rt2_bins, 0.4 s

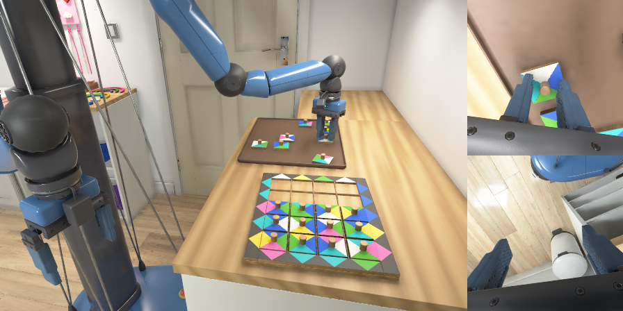R 258 -239 84, 0 0 -100, 0 100 0, 94. L 468 538 27, -1 0 -100, -97 26 1, 33. Base. Camera 672 -436 430, -46 77 -44, 87 48 -5

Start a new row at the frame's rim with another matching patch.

0 128 128 128 128 128 128 0 128 128 126 128 128 128 238 128 128 128
